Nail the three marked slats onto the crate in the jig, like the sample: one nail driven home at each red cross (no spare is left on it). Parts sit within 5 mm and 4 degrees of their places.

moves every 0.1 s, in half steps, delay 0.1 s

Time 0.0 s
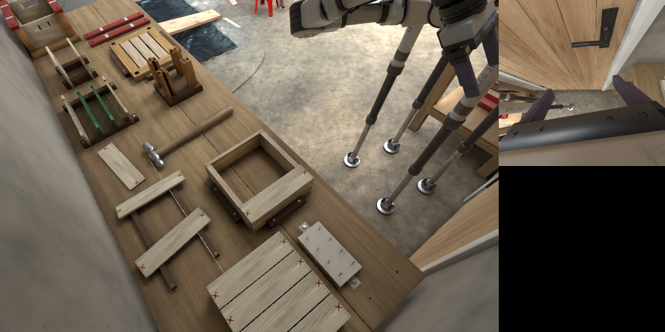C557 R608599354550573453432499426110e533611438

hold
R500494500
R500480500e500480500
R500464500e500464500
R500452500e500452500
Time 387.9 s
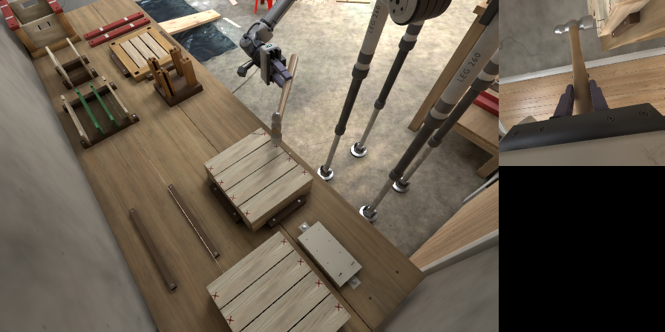C557 R518642401545501411501600501031e559594498

R525344510452502515500e560494523
R528352520448500514500e559514520
R496532505502500497500e498514499
R469694485560500482500
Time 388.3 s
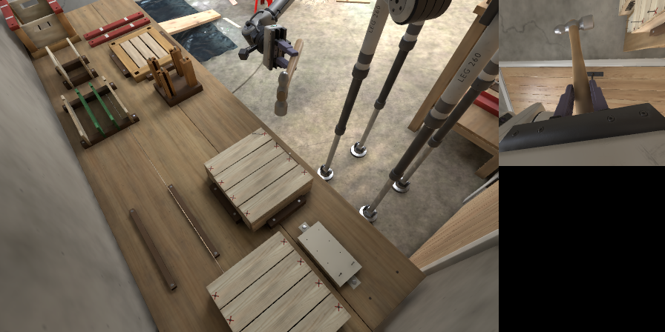C557 R522619403546481413493597475029e564593501

R477630484543500489500
R505448494483500507500
R525342510451502514500e561498524
R528352520449500513500e555504520
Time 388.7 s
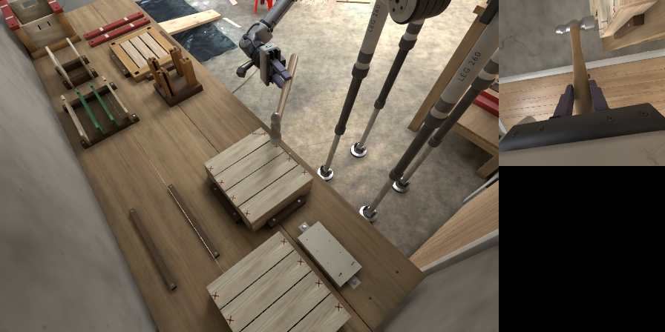C557 R519632401545493411497600491030e558595498

R496532505504500498500e494506498
R469692485559500483500e427502472
R477630484541500488500e444494479
R505448494481500506500e517502507
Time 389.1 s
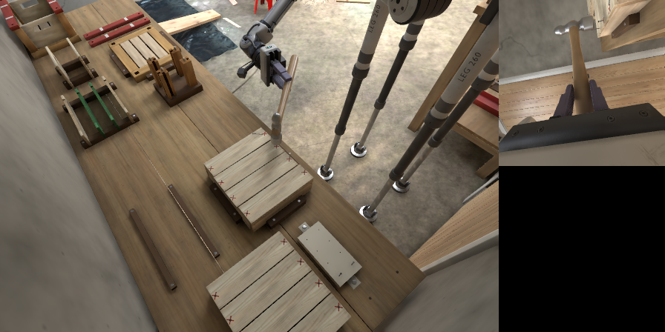C557 R518643401545501411501600501031e558594498

R525344510452502515500e566504525
R526350521448500514500e561510522
R498534506504498498500e494510498
R469694485559498483500e422502471
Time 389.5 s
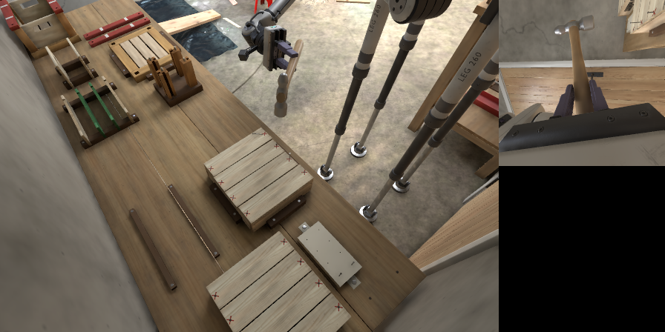C557 R522619403545481413493597475029e564594500

R476630482541500488500e450498481
R503456492485500504500e515502506
R516394499470502511500e542494518
R513422502473500507500e531508512
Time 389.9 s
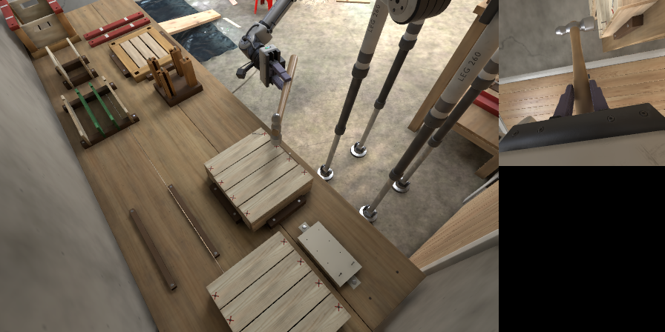C557 R519633400545494411498600492029e557594498

R502466501483500503500e514512505
R500488500e506510502
Re500504500
Re500506500
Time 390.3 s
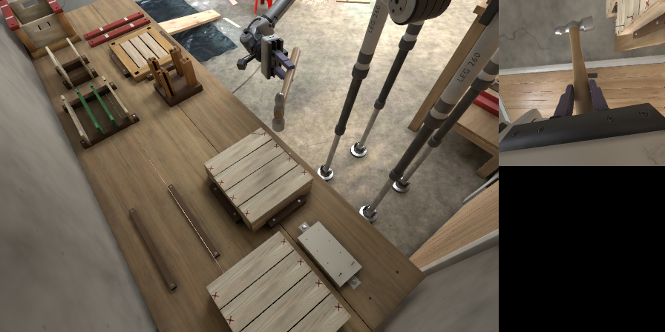C557 R520627400545488412496599485029e561594499

Re500508500
hold
hold
hold
R511444513478500504500
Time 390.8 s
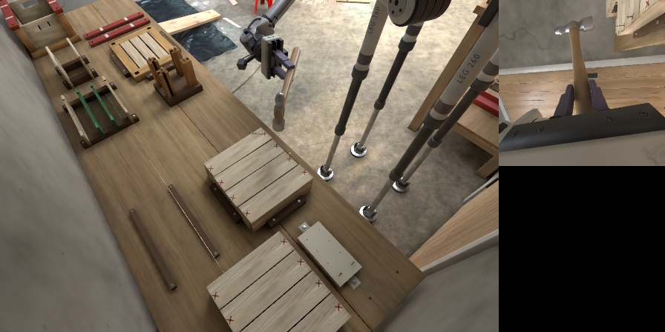C557 R520627400545488412496599485029e561594499

R514424522471502506500
R495558506515502496500
R472708485566500484500e422492471
R477636481543500489500e445492480
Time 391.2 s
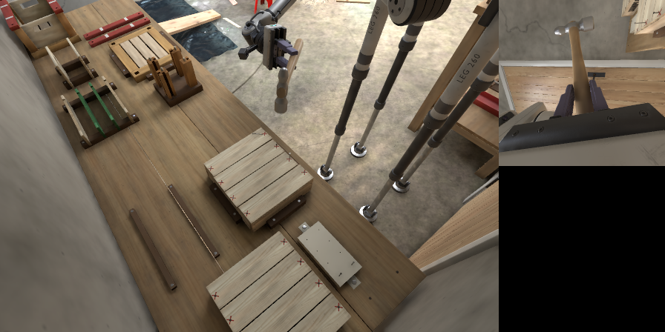C557 R521624402544485412494598480029e564595500

R505446494481500506500
R525340510451502514500
R526350521455500514500
R496534505511500498500e490490497
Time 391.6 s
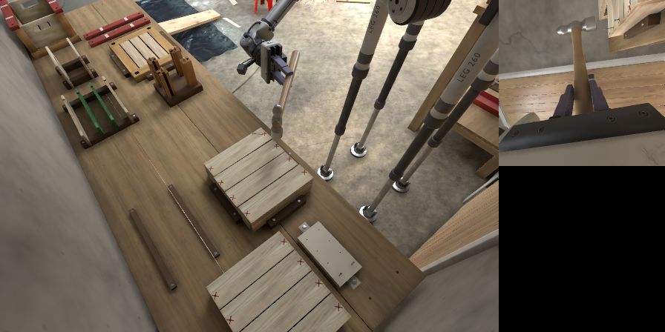C557 R520627401544488411496599484030e562596499

R470696483562500483500
R478632482541500488500
R505446494481500506500
R525340513452502515500e560492523
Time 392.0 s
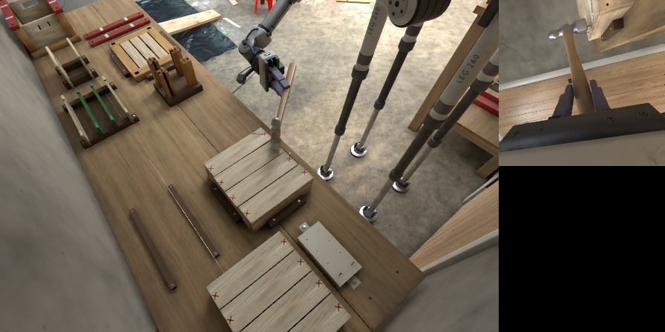C557 R517643400545500411500600500030e556596497

R526350521453500513500e555492520
R496534505510500497500e494496498
R470700483562500483500e425504471
R477634481543500489500
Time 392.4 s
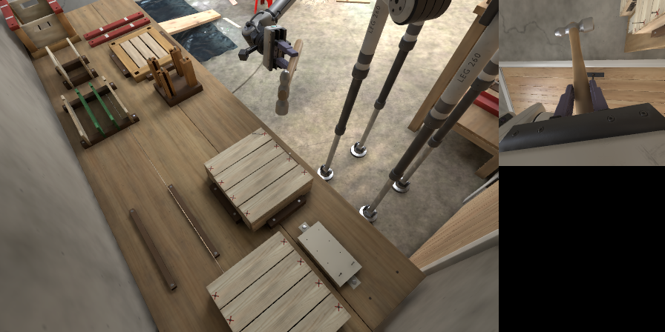C557 R521624402545486412494598481029e563595500

R505446494483500507500
R525340510452502515500
R526350521453502513500e561500522
R495534506510500497500e490490497
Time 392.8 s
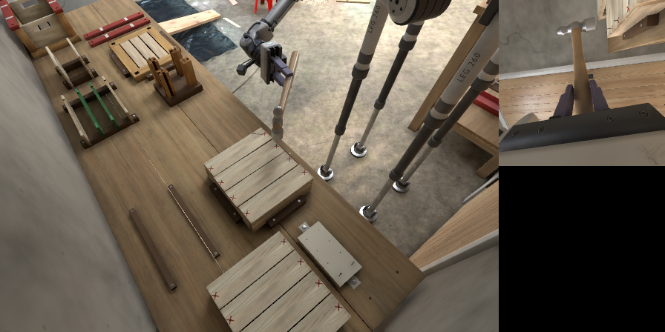C557 R520628400545489411495599485030e561596499

R471698486562500483500e422492471
R478634482541500488500
R505446494481500506500
R525340510452502515500
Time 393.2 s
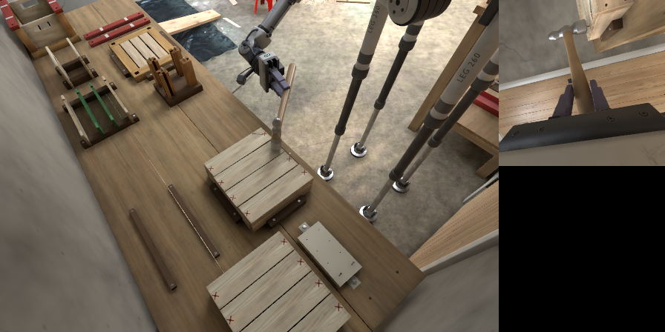C557 R517644399545500411501600500030e555596497

R526350521453500513500e556496521
R496534505508500499500e490490497
R470698483561500484500
R478634482541500488500
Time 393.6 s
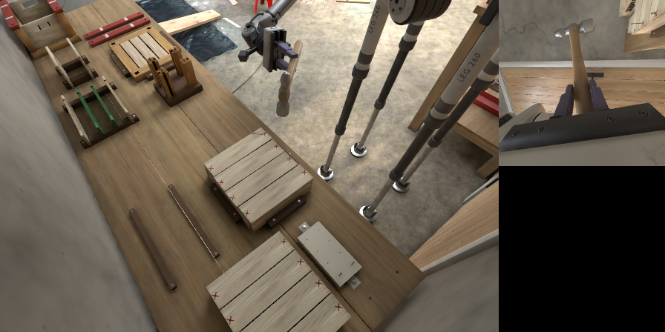C557 R521625401545486412494598481029e563595500

R505446494482500504500
R523340512453502513500e561496524
R526350521453502513500
R496534505508502499500e494494498
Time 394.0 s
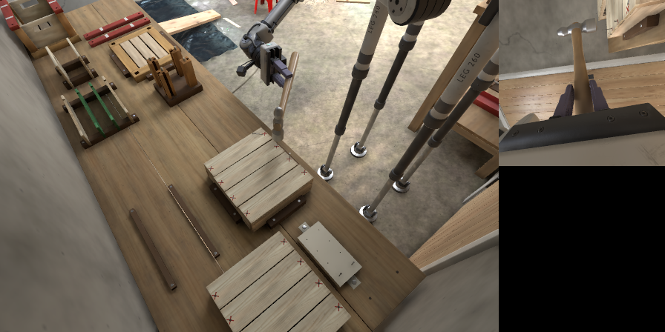C557 R520628399545488411496599485030e561597499

R470698483561500484500
R478634482543498489500
R505446494484500506500
R525340510452502515500e565496527
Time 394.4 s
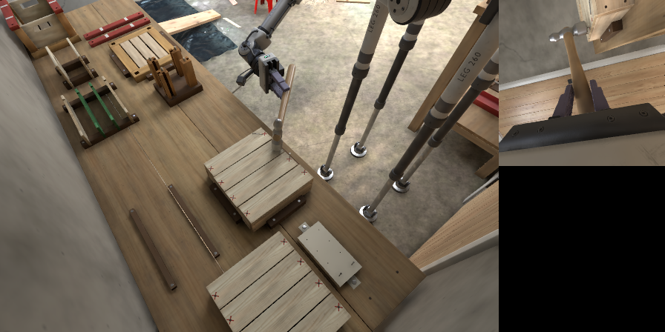C557 R517644398545500411500600500030e555597496

R526350521453500513500
R496534505510500497500
R469696485562500483500e427496472
R477634484541500488500e444494479
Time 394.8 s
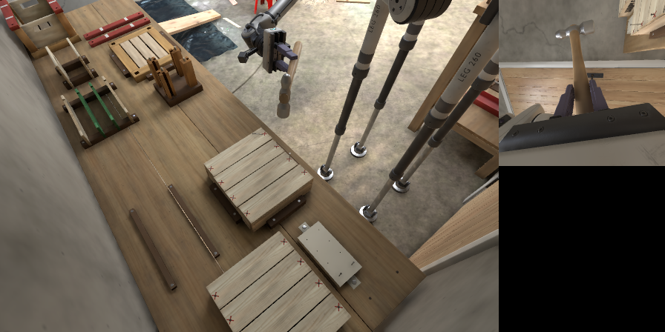C557 R520625400545486412494598482029e563596500

R503456492484500506500
R516394499470502511500
R513418502477500508500
R505466504488500503500
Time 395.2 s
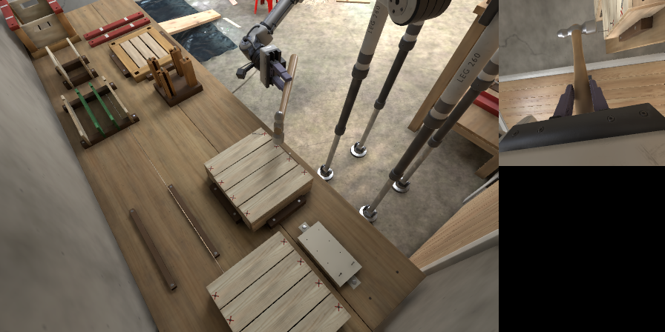C557 R519633398544492411497599489029e559597498

hold
hold
hold
hold
